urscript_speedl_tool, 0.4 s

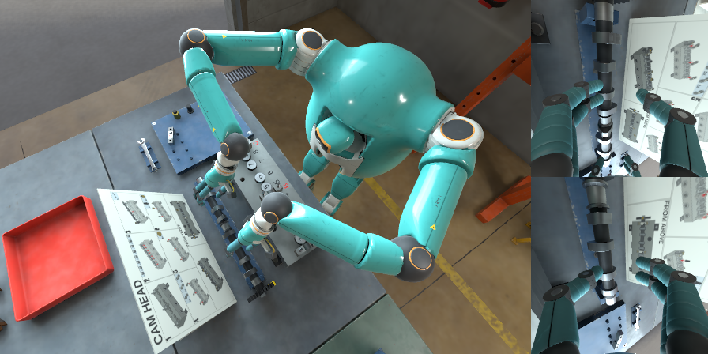R -184 726 258, -43 86 -27, -73 -51 -45, 46, tips 0 -32 146, 12 31 147, -12 31 146. L -83 723 97, -44 86 -27, -72 -51 -46, 46, tips 0 33 146, 12 -31 147, -12 -31 147. Base. Camera 822, -1 91 41, 100 1 0

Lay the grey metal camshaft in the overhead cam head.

speedl(in_tool([0.000, -0.022, 0.036, 0.00, 0.00, 0.00]), a=5) # right
rq_move(161) # right
set_thumb([0.000, 0.000, 0.000]) # right
set_index([0.000, 0.000, 0.000]) # right
set_middle([0.000, 0.000, 0.000]) # right
speedl(in_tool([0.003, -0.020, 0.040, 0.00, 0.00, 0.00]), a=5) # left
rq_move(161) # left
set_thumb([0.000, 0.000, 0.000]) # left
set_index([0.000, 0.000, 0.000]) # left
set_middle([0.000, 0.000, 0.000]) # left
set_base([0.000, 0.000, 0.000])
